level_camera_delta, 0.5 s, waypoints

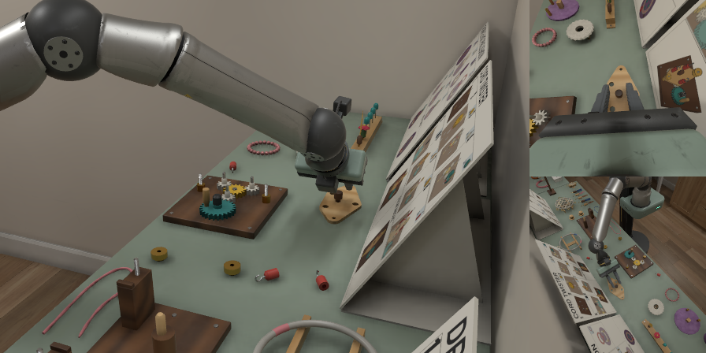R 136 431 917, 25 67 70, 94 0 -34, 30. Camera 1260, 0 42 91, 100 0 0

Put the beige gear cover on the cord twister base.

R502525503500500500500
